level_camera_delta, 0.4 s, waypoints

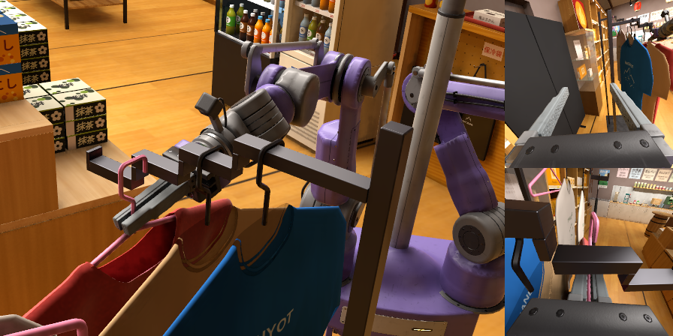R -114 425 664, -63 28 -73, -76 0 65, 5. L 546 452 867, -54 7 -84, -84 8 54, 80. Camera 1797, 4 46 89, 100 -8 0

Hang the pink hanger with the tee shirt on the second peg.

R502487502500500500495 L500500500
